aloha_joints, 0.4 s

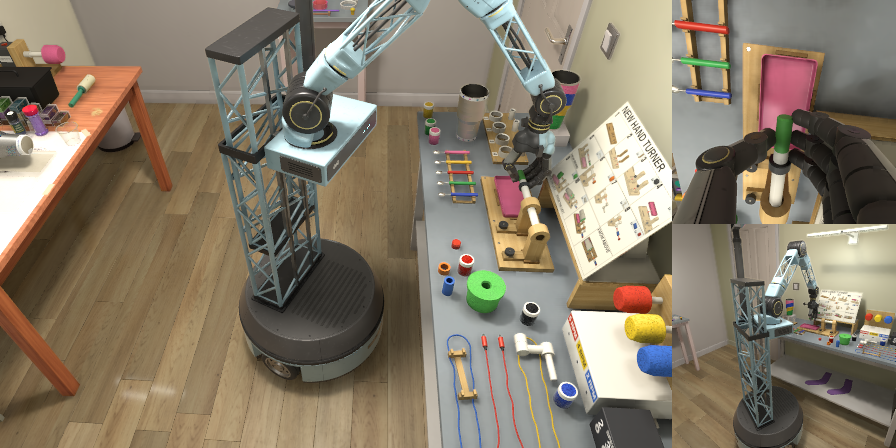R joints -24 38 -1 104 1 39 -5, 662 259 127, -1 -1 -100, 89 46 -1, 15, tips 0 -21 175, 30 18 178, 0 17 178, -30 18 178. Torso joints 531. Base. Camera 743 -1064 1132, -35 62 -70, 88 47 -3
[-0.420, 0.657, -0.017, 1.818, 0.012, 0.677, -0.082, 0.10, 0.000, -0.021, 0.175, 0.030, 0.018, 0.178, 0.000, 0.017, 0.178, -0.030, 0.018, 0.178, 0.531, 0.000, 0.000, 0.000]

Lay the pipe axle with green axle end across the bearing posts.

[-0.354, 0.659, -0.019, 1.814, 0.005, 0.679, -0.143, 0.00, 0.000, 0.007, 0.162, 0.030, 0.001, 0.172, 0.000, 0.001, 0.171, -0.030, 0.003, 0.172, 0.531, 0.000, 0.000, 0.000]
